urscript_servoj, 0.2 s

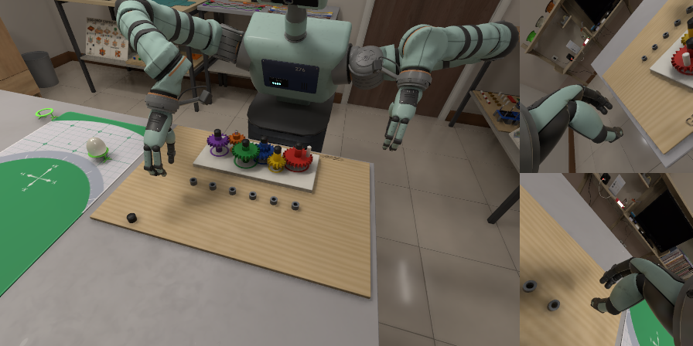R joints 138 65 -103 94 -118 71 -137, 700 -162 89, -1 0 -100, 100 -1 -1, 28, tips 13 19 104, 20 59 105, 5 60 105. L joints 81 116 -31 135 115 -81 79, 497 296 127, 1 0 -100, -100 1 -1, 35, tips 13 -15 104, 20 -63 106, 5 -63 106. Torso joints 37. Base. Camera 1075 151 482, -71 -19 -67, -29 96 3
servoj([2.4046, 1.1411, -1.7950, 1.6374, -2.0643, 1.2408, -2.3835]) # right
rq_move(167) # right
set_thumb([0.013, 0.019, 0.104]) # right
set_index([0.020, 0.059, 0.105]) # right
set_middle([0.005, 0.060, 0.105]) # right
servoj([1.4154, 2.0279, -0.5335, 2.3614, 2.0023, -1.4177, 1.3739]) # left
rq_move(144) # left
set_thumb([0.013, -0.015, 0.104]) # left
set_index([0.020, -0.063, 0.106]) # left
set_middle([0.005, -0.063, 0.106]) # left
set_torso([0.037])
set_base([0.000, 0.000, 0.0000])

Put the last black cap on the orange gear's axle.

servoj([2.3219, 1.0723, -1.7773, 1.4173, -2.0051, 1.1584, -2.5063]) # right
rq_move(166) # right
servoj([1.4143, 2.0268, -0.5347, 2.3610, 2.0010, -1.4168, 1.3735]) # left
set_thumb([0.013, -0.015, 0.105]) # left
